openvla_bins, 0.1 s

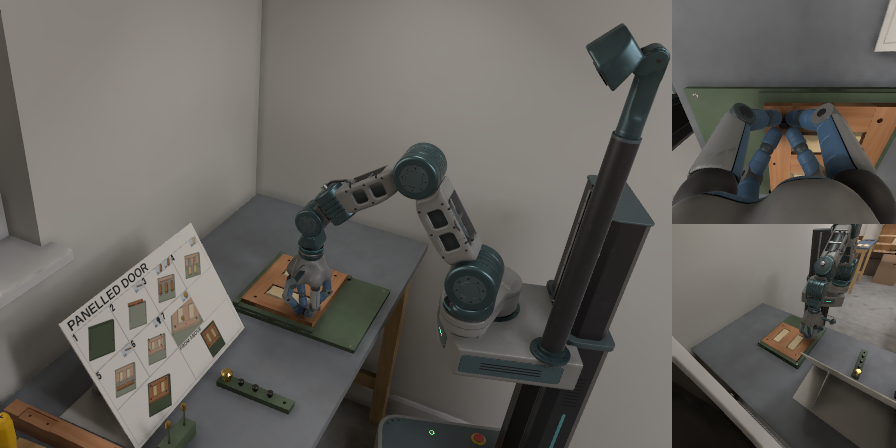R -75 209 1582, -9 85 51, -38 -51 78, 16, tips 0 -17 157, 17 0 157, 0 18 157, -18 0 157. Base. Camera 1850, 10 -85 -51

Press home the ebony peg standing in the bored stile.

128 127 127 128 128 128 0 128 126 128 131 128 129 128 131 129 125 128 129 128 128 128
